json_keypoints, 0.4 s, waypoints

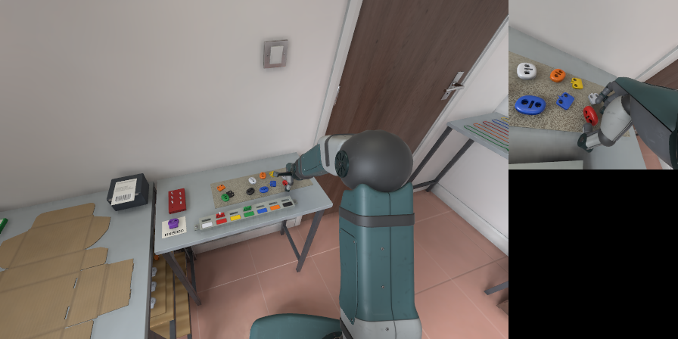R 639 123 19, 0 14 -99, 100 -1 0, 30, tips 16 16 107, 16 78 108, 6 43 74. Base. Head 7 44. Camera 22 183 683, 71 9 -69, 12 -99 0
{"arm": {"points": [639.3, 106.1, 137.4, 614.4, 123.1, 18.6, 664.5, 122.5, 18.6], "thumb": [15.8, 15.8, 106.9], "index": [15.8, 78.4, 107.6], "middle": [6.3, 43.4, 73.9]}, "base": [0.0, 0.0, 0.000], "head": [0.124, 0.767]}

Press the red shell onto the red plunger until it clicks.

{"arm": {"points": [615.6, 71.1, 122.6, 624.9, 130.5, 17.5, 654.3, 117.7, 17.7], "thumb": [17.5, 29.1, 106.8], "index": [16.7, 68.1, 107.7]}}
